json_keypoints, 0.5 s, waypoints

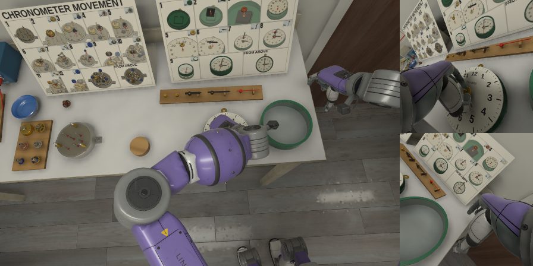R 561 -199 103, 0 0 -100, 99 13 0, 56, tips 15 -2 125, 15 95 125, 6 44 74, -10 40 66. L 539 95 26, 0 1 -100, -88 -48 0, 6, tips 17 -31 106, 18 -60 108, 7 -44 68, -10 -40 60. Base. Camera 300 179 777, 33 0 -94, -24 -97 -8
{"right": {"points": [561.1, -199.4, 222.6, 523.1, -204.2, 102.7, 598.5, -194.1, 102.5], "thumb": [14.6, -1.6, 124.9], "index": [15.1, 95.3, 125.3], "middle": [6.3, 43.7, 74.1], "ring": [-9.9, 40.3, 65.6]}, "left": {"points": [538.7, 94.7, 146.4, 527.3, 89.1, 26.4, 550.4, 101.7, 26.5], "thumb": [17.3, -30.8, 106.3], "index": [18.1, -60.4, 108.4], "middle": [6.5, -44.0, 67.6], "ring": [-9.9, -40.3, 59.6]}, "base": [0.0, 0.0, 0.000]}

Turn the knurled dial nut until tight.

{"right": {"points": [561.6, -199.3, 222.3, 523.7, -204.1, 102.4, 598.8, -194.1, 102.2], "index": [15.1, 96.2, 125.3], "middle": [6.3, 43.7, 73.5], "ring": [-9.9, 40.3, 65.7]}, "left": {"points": [540.4, 94.0, 145.3, 532.0, 98.6, 25.2, 549.4, 88.9, 25.3], "thumb": [17.5, -33.8, 104.6], "index": [19.2, -53.6, 105.5], "middle": [6.6, -45.0, 63.2], "ring": [-9.9, -41.2, 57.2]}, "base": [0.0, 0.4, 0.000]}
